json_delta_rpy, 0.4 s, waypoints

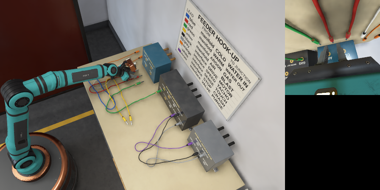R 956 -38 47, 74 -18 -64, 23 97 0, 26. Camera 374 -826 1352, 34 40 -85, 79 -62 3

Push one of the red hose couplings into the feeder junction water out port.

{"arm": {"position": {"x": 12.0, "y": -3.0, "z": -30.5}, "rotation": {"roll": 0.0, "pitch": -0.1, "yaw": -0.4}}}
